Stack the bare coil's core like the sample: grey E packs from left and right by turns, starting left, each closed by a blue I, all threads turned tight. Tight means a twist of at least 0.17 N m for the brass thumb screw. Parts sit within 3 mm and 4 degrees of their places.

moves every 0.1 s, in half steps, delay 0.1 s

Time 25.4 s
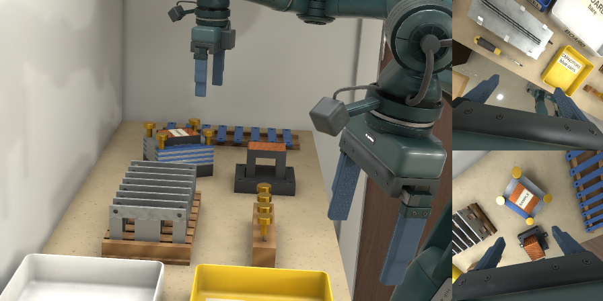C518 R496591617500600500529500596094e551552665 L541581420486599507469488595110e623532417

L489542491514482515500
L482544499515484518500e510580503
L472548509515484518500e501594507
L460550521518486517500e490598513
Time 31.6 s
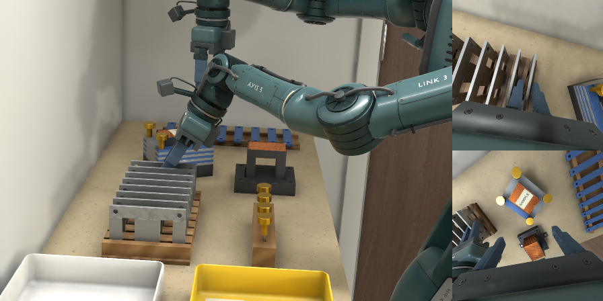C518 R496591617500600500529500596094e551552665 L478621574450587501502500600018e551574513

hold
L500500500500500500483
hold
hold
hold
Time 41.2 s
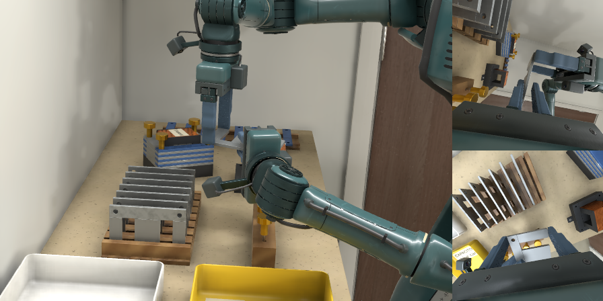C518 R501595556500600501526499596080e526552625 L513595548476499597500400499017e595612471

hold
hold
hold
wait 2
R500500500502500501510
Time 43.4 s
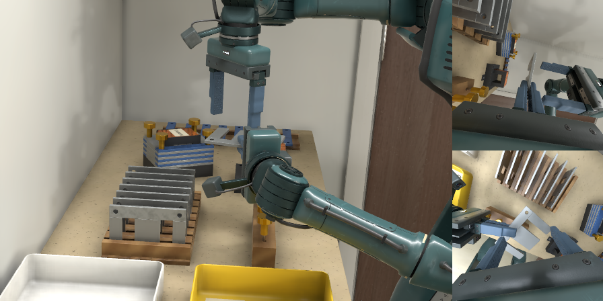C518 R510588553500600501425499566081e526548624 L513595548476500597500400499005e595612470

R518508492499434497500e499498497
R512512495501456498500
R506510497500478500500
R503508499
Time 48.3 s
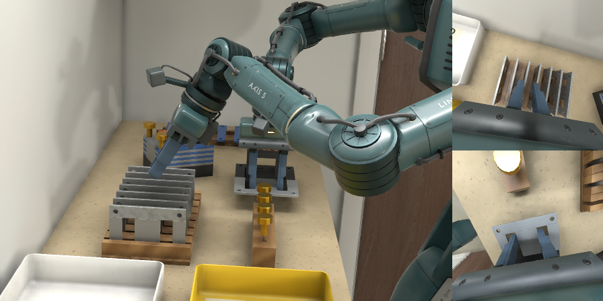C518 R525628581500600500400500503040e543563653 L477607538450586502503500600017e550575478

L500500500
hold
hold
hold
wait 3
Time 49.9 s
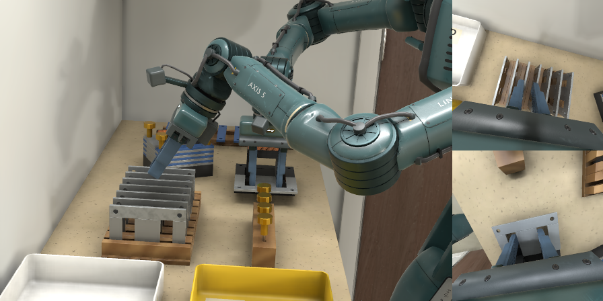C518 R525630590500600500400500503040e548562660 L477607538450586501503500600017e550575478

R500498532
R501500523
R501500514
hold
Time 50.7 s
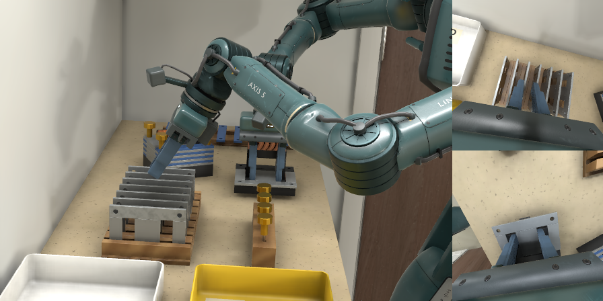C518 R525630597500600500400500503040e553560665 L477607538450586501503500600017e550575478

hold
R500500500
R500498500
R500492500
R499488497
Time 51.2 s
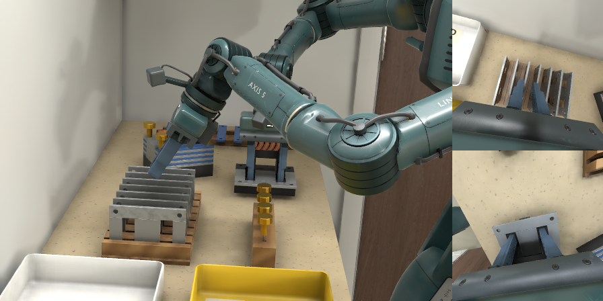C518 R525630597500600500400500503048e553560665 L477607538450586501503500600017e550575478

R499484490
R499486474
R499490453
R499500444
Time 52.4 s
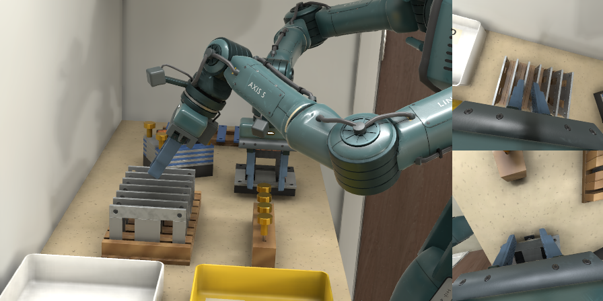C518 R525630587500600500400500503048e546563658 L477607538450586501503500600017e550575478

R501500526
R500500521
R500502512
hold
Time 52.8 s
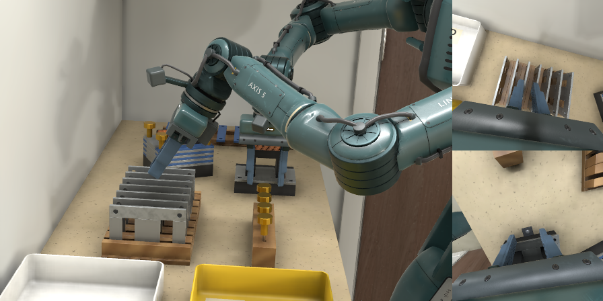C518 R525630592500600500400500503048e550562661 L477607538450586501503500600017e550575478

R501500503
hold
hold
hold
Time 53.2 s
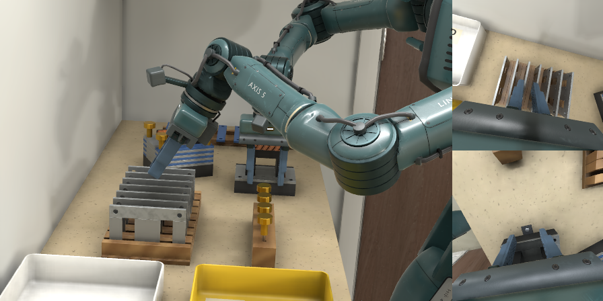C518 R525630592500600500400500503048e550562662 L477607538450586501503500600017e550575478

R501490498
R499478497
R498458495e493478501
R498442496
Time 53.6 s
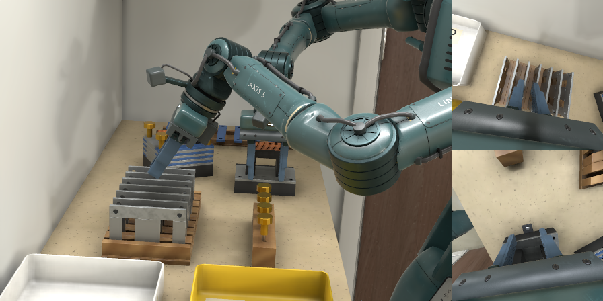C518 R525625592500600500400500503048e550559662 L477607538450586501503500600017e550575478

R502434504
R505436519
R510454547
R513476574 L499500502
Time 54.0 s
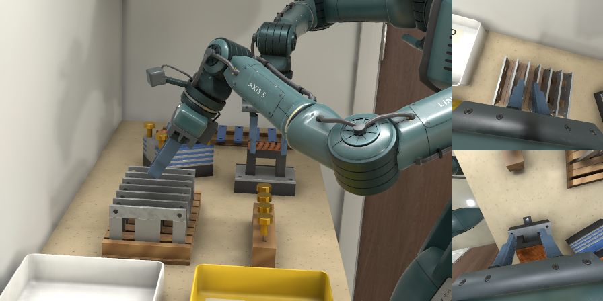C518 R526613595499600500400499503048e551555664 L477607538450586501503500600017e550575478

R519498600 L500502509
R524510617500498500479 L502502522
R527516623 L501504542
R526516625 L502508561
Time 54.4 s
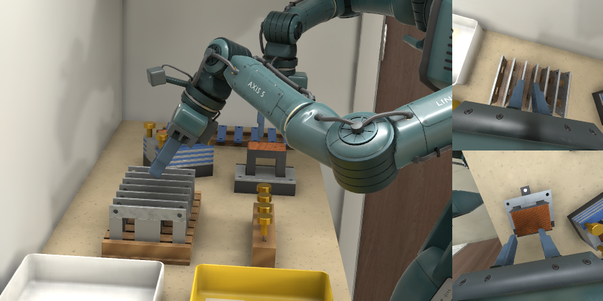C518 R530613617499600500400499502040e569549677 L477607541450586501502500600017e550575480

R526518625 L502510577
R526516625 L502510586
R524516624 L502510582
R522516623e577474502 L502508570
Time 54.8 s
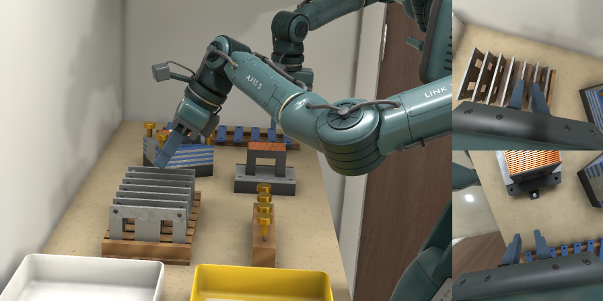C518 R536617643500600500400500502027e593540684 L478609557450587501503500600017e548574494

R523522618 L502506549e498486545
R522526604 L501502531
R517532579 L499500513
R512538553
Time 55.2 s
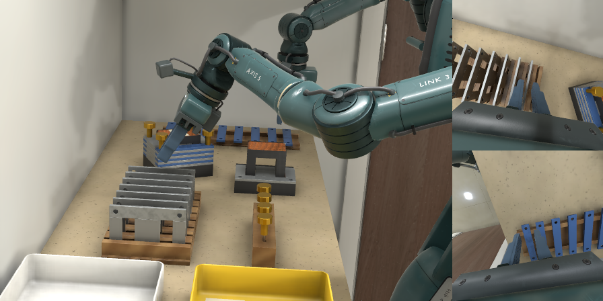C518 R540622667500600499400500503027e606535684 L478610567450586501502500600017e548572504

R504532525
R501524507
R500512500
R500504500
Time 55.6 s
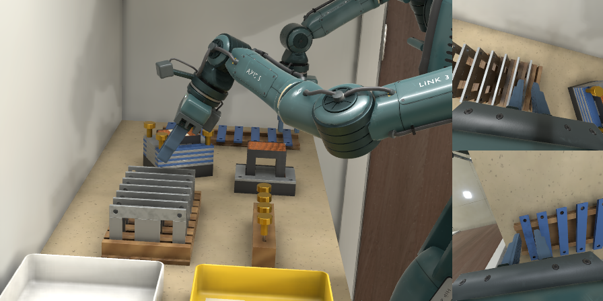C518 R541628672500600500400500502027e605534684 L478610567450586501502500600017e548572504

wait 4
R498500499
R498502499
hold
hold
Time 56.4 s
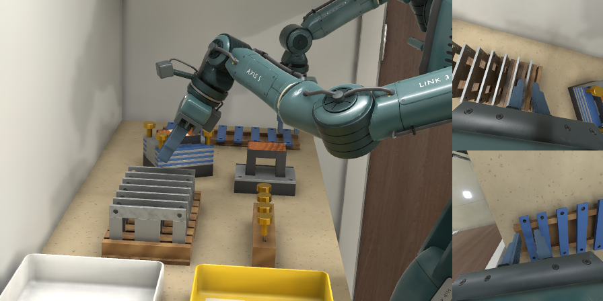C518 R541628672500600500400500502027e605535684 L478610567450586501503500600017e548572504

hold
R501502494 L500510500
R501504487503500499500 L500520500
R499508477 L500536500
R498512471504500500500 L500544500
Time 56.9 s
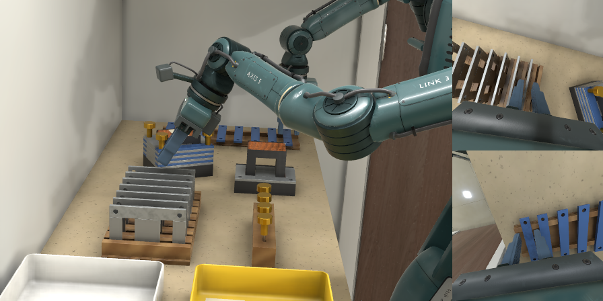C518 R541629671500600501400500502027e604535684 L478613567450586501502500600017e548573504

R499514474 L500538500
R499514481503500499500 L500526500
R500512491 L500514500
R501508498
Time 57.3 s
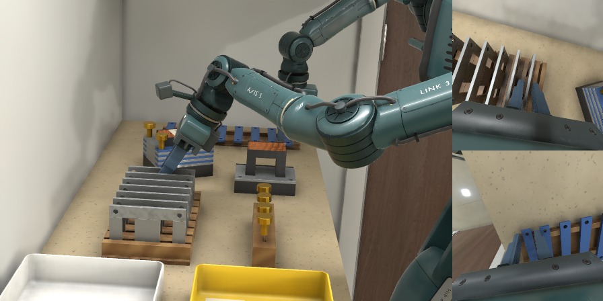C518 R541632666500600503400500502027e601536684 L478620567450586501502500600017e550576505

hold
hold
R500500500500500500483 L500498500500500500483
hold
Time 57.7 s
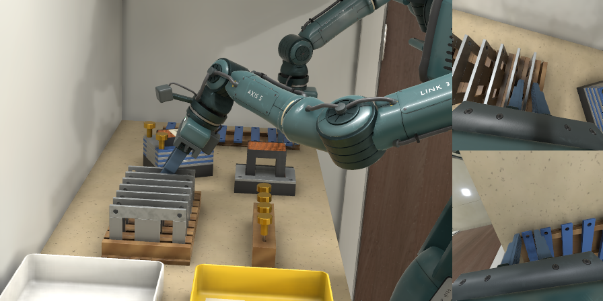C518 R541633665500600503400500502027e600536684 L478621567450586501502500600017e550576505

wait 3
L500500500
hold
hold
R500492500 L500492500
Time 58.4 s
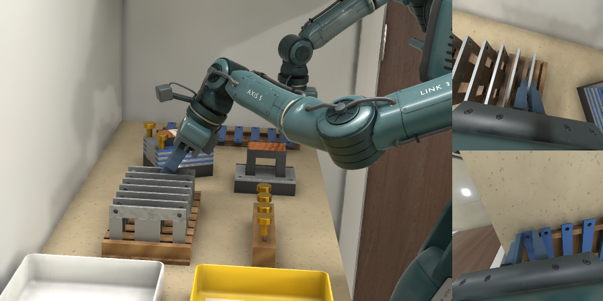C518 R541633665500600503400500502020e600536684 L478621567450586501503500600005e550576505

R498484499500502500500e513506501 L500482500
R495476493500510500500e507506499 L500464500504500500500
R489470482500520500500 L505452498510502499500
R478468469502536501500 L513442498521502496500
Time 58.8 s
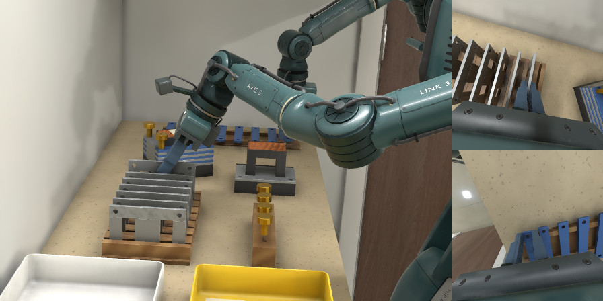C518 R540629664500600503400500507020e602537684 L478616567450587503503498600005e549576504

R467470454501550503500 L518440496532504495500
R457480439499568502500 L523450492542506494500
R448488425499584502500 L528456491551506492500e518534427
R444494420499590502500 L535466487553506491500
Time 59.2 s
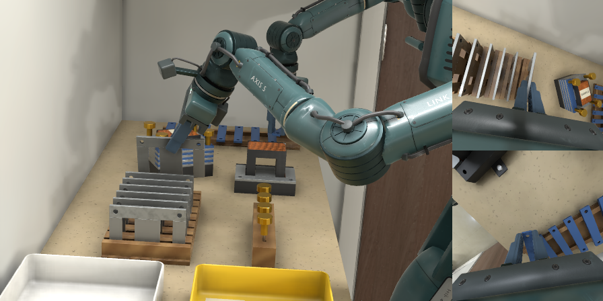C518 R532624653501600503412499548020e596540684 L483605565455585528506472596005e550578494

R442496419499592502500 L538474485552506493500
R444498420496592502500 L543484481552506493500
R448498422496588502500 L545488477555508492500
R455498433499576502500 L546492475555508492500
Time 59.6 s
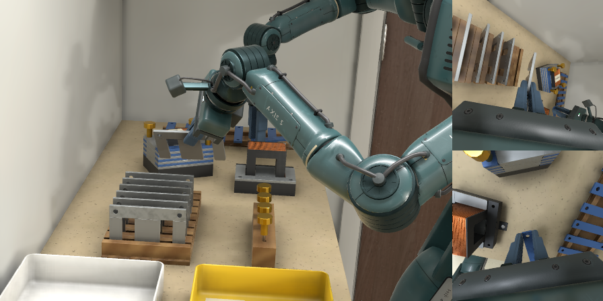C518 R520623636501600501462500592020e579546681 L491600562462569561507436577005e558589479

R464498450499558502500 L546492475553506491500
R476498466499540502500e465502485 L549492475553506491500
R487498479499524502500e480496491 L547490474555508492500
R493498492500512500500e491502495 L548490472555508492500
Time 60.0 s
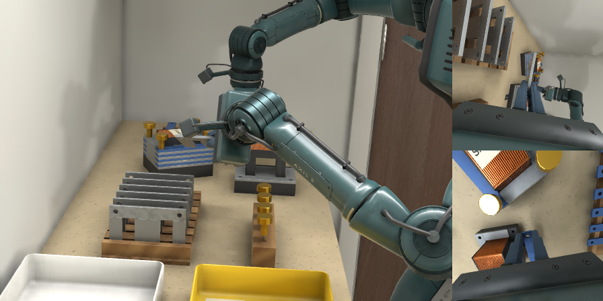C518 R513623626500600500499500600020e567550676 L501598556469542585505411546005e574601470

L546490471552506493500
L540490474545504493500
L532490479538504494500
L524494486528504495500
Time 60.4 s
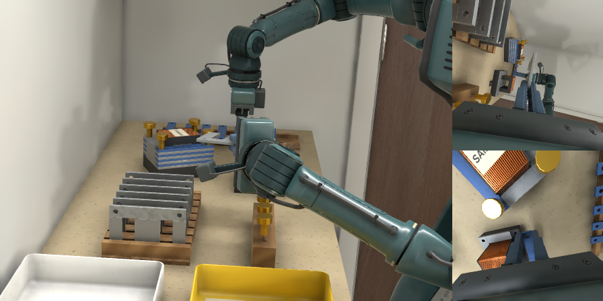C518 R513623625500600500502500600020e566550675 L510596550474510596502401511005e590610468

L514496492518504496500
L506496497510502499500
hold
L502500501
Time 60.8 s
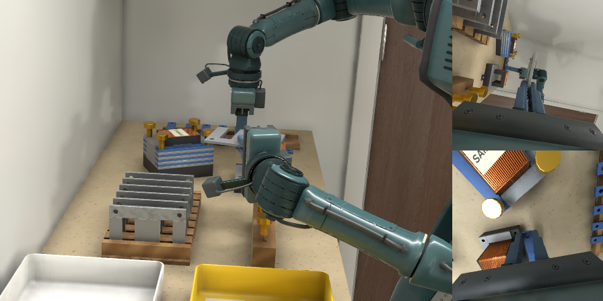C518 R513623625500600500502500600020e566550675 L513595548476499597500400499005e595613470

hold
R501500498
R499504493
R500510484
R500518475
R502522469
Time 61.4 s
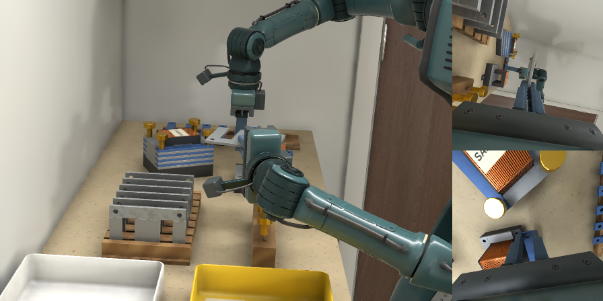C518 R513624624500600500502500600020e565551675 L513595548476499597500400499005e595613471

R501520473
R501518482
R500512491
R501504494
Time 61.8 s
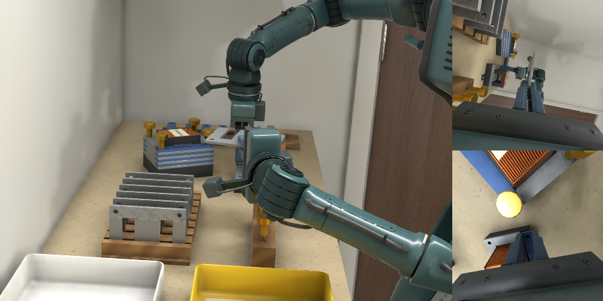C518 R513628619500600500502500600020e561554672 L513595548476499597500400499005e595613470

R500500496
R499500497
R499500497
R499500497
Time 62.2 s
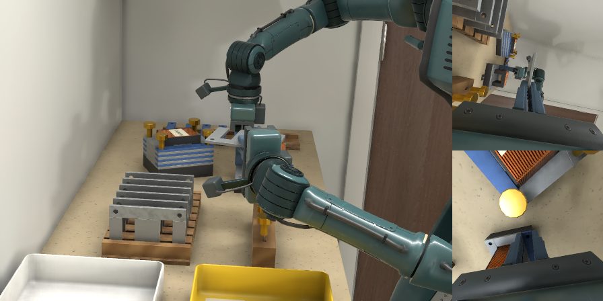C518 R513629618500600500502500600020e561554672 L513595548476499597500400499005e595613470

hold
R500500496
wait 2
R500500496499500502510
R500500496497500501505
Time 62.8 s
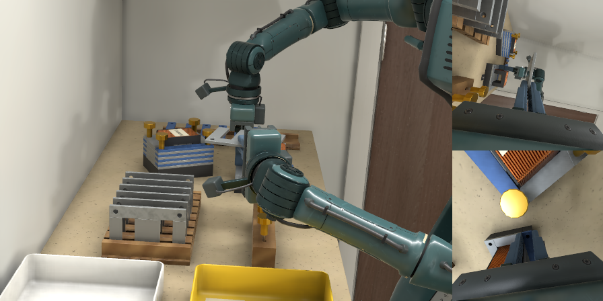C518 R513629617500600501502499600020e560554672 L513595548476499597500400499005e595613471

R501500498498500499500
hold
R500494500
R500486500
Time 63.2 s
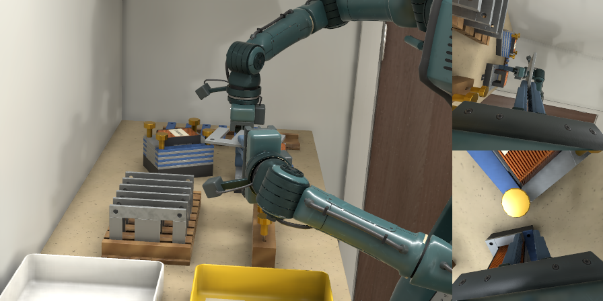C518 R513629617500600500502500600025e560554672 L513595548476499597500400499005e595613470

R498470499
R497450501
R496432500
R496418500
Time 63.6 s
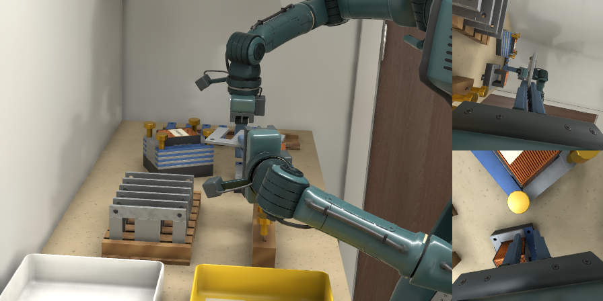C518 R513621617500600500502500600025e561551673 L513595548476499597500400499005e595613470

R495418493500496500500
R497422477500488500500e485476494
R497436452500474500500
R499450424500458500500
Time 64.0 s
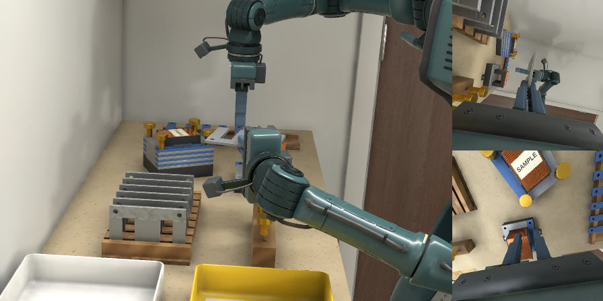C518 R512606615500600500498500600025e560548672 L513595548476499597500400499005e595613471

R502464402501444498526
R502474386501434498500
R501476376500430500500
R503478373500428500500
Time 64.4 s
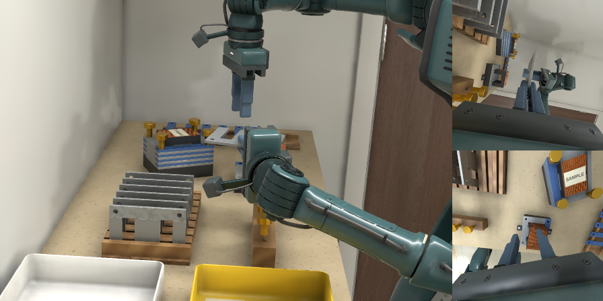C518 R512597595500600501460500592039e546547662 L513595548476499597500400499005e595613470

R505478377500430500500e432490404
R504478376498430499500e441488398
R504482387500436500500e453488400 Le499498497
R502488402500444500500e464492409
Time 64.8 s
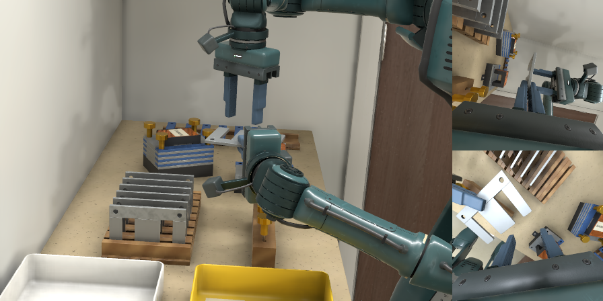C518 R513592568501600501419500559051e531546640 L513595548476499597500400499005e595612471

R502494428500458500500e478496437
R501498454497474501500
R500502479497488501500
R499500493
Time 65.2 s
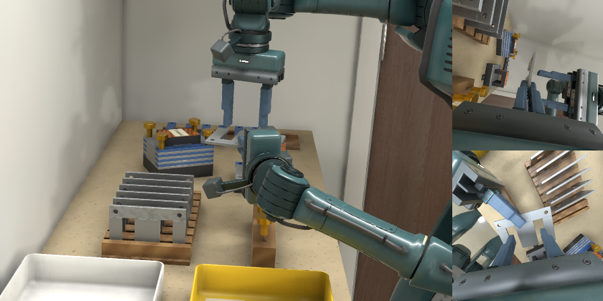C518 R513590552500600501405500530051e526545625 L513595548476499597500400499005e595613470

R500500500500500500500
R502500501
hold
hold
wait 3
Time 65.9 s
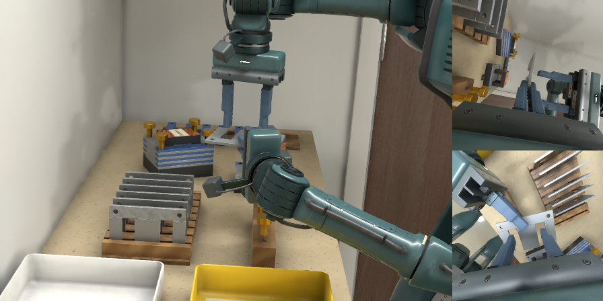C518 R513590551500600501404500528051e526545624 L513595548476499597500400499005e595613470

R502506501
R502514501500498500500
R501520503
R499522502501498498500
R500518500
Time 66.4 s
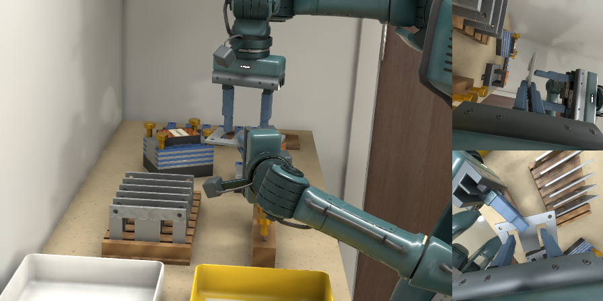C518 R513593552500600501404500528051e526546625 L513595548476499597500400499005e595613470

R501510498
hold
hold
R500500500499500502477
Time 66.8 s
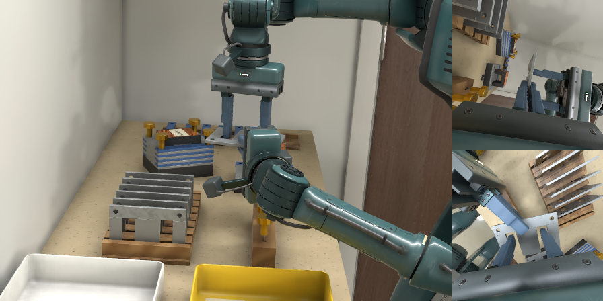C518 R513595552501600501404501527051e526547625 L513595548476499597500400499005e595613470

hold
R500500500500500500500
hold
hold
